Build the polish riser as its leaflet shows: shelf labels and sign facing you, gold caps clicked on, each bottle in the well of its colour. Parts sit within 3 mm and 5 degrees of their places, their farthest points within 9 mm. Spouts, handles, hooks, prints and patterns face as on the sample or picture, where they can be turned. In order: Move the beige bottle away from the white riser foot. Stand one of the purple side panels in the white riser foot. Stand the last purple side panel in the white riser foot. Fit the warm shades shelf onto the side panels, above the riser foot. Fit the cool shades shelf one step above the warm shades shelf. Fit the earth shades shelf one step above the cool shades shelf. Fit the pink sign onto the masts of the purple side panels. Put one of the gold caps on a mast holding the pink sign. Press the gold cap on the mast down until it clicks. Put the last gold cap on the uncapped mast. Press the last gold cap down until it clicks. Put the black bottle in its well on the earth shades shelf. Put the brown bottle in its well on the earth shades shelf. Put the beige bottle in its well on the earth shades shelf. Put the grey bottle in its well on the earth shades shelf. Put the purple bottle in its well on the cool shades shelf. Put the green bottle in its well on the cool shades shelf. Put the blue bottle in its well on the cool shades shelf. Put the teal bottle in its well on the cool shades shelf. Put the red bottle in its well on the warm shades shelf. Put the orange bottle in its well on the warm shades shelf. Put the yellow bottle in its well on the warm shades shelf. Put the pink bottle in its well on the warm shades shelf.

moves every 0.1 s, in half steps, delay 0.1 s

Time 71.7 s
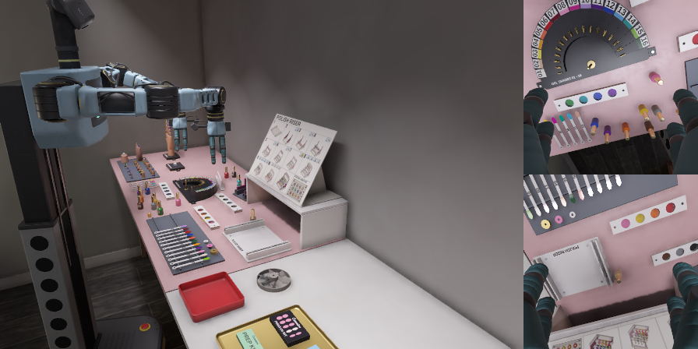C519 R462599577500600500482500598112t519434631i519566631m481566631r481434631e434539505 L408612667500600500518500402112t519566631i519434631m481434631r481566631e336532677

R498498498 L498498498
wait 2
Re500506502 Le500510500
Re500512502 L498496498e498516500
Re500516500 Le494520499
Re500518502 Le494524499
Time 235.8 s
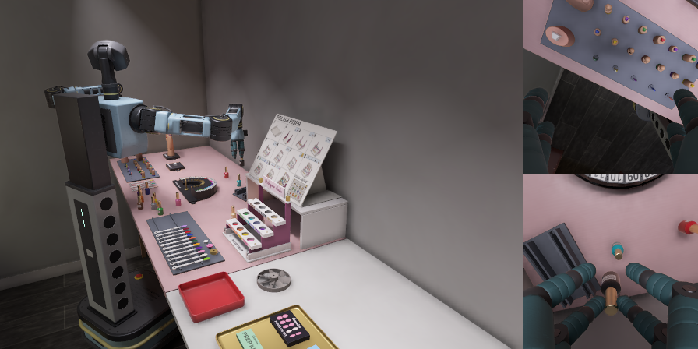C519 R471631688500600501475499597027t519479631i519521631m481513632r481487632e461582615 L299612768500600500582500443112t519566631i519434631m481434631r481566631e239563720

R489444327
R491448326
R495452326
R501458325e414458359
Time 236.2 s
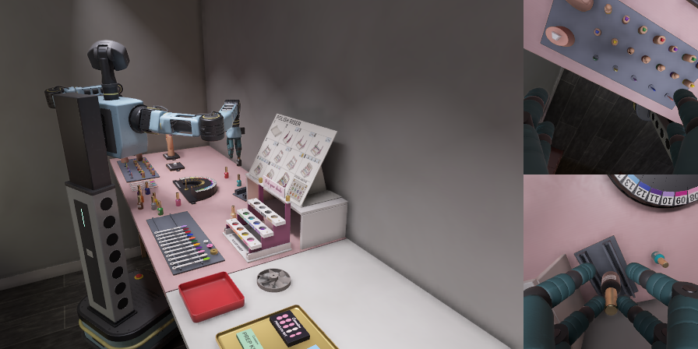C519 R470622661500600501475499597027t519479631i519521631m481513632r481487632e456575589 L299612768500600500582500443112t519566631i519434631m481434631r481566631e239563720

R507464326e401466371
R513470324e389474382
R519476325e383476397
R527482324e387484416
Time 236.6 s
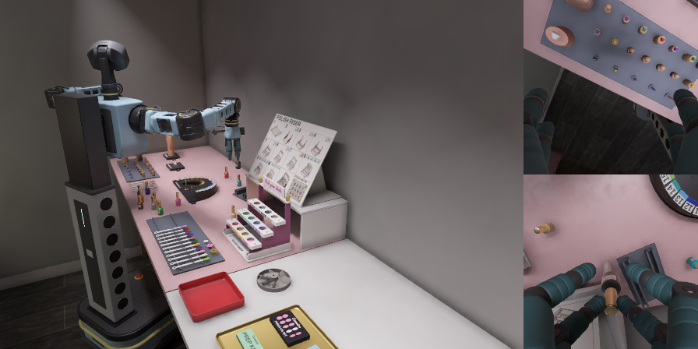C519 R471617633500600501475499597027t519479631i519521631m481513632r481487632e440569566 L299612768500600500582500443112t519566631i519434631m481434631r481566631e239564721

R535488325e397488435
R543494326498502500500e409492451
R549500329e426494465
R555506329e448500478
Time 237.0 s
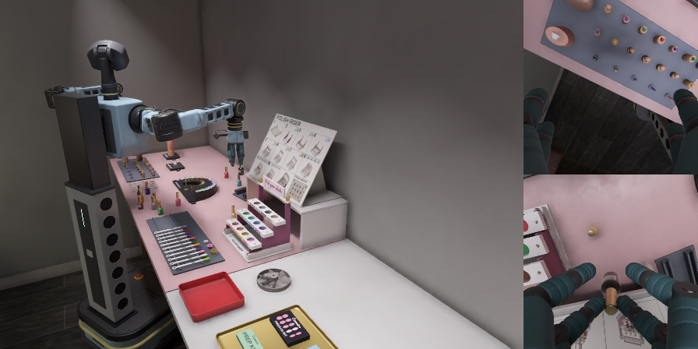C519 R477615606500600501475499597027t519479631i519521631m481513632r481487632e423567554 L299612768500600500582500443112t519566631i519434631m481434631r481566631e239564721

R561512330
R567518333
R570522335
R574526338e525508509
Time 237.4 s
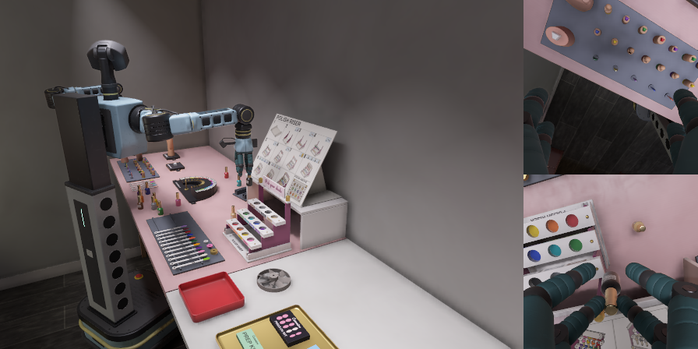C519 R487617579499600501475499597027t519479631i519521631m481513632r481487632e416566551 L299612768500600500582500443112t519566631i519434631m481434631r481566631e239564721

R573530342e542514515
R571536360
R562540385496502498500
R545540429
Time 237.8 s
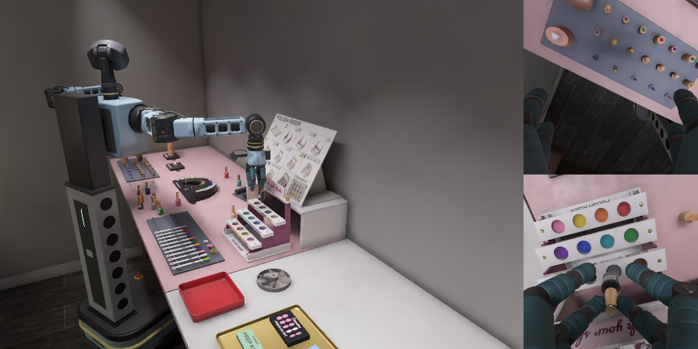C519 R499622555499600501476498597027t519479631i519521631m481513632r481487632e422568553 L299612768500600500582500443112t519566631i519434631m481434631r481566631e239563721

R530534469
R515522494
hold
hold
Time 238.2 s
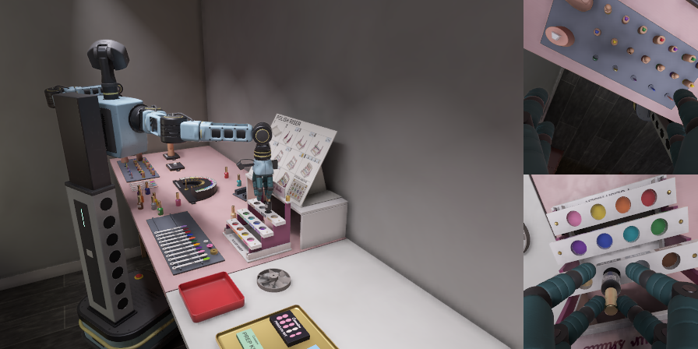C519 R504627549499600500476500597027t519479631i519521631m481513632r481487632e428569556 L299612768500600500582500443112t519566631i519434631m481434631r481566631e239563721

hold
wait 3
R498498504
hold
hold
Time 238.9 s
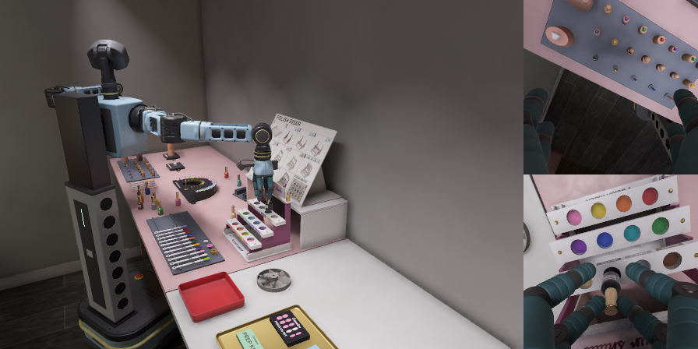C519 R504628549500600500476500597027t519479631i519521631m481513632r481487632e428570556 L299612768500600500582500443112t519566631i519434631m481434631r481566631e239563721

hold
hold
R496504500502502500500
R494510497
R494514497
